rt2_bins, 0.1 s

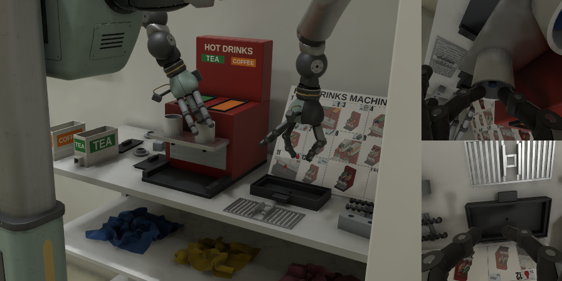R 524 -320 148, -2 3 -100, -6 100 4, 25, tips 0 -22 145, 23 103 129, 0 21 146, -23 103 129. L 474 -39 202, 27 -41 -87, 83 56 -1, 14, tips 0 17 144, 23 -79 145, 0 -15 145, -23 -78 145. Base. Camera -630 -861 576, 77 56 -30, 59 -81 2

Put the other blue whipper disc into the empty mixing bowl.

0 128 128 128 128 128 128 205 128 128 128 128 128 128 128 128 128 128 128 128 127 130 134 128 129 129 221 128 128 128 128 128 128 128 128 128 128 128 128 128 128 128
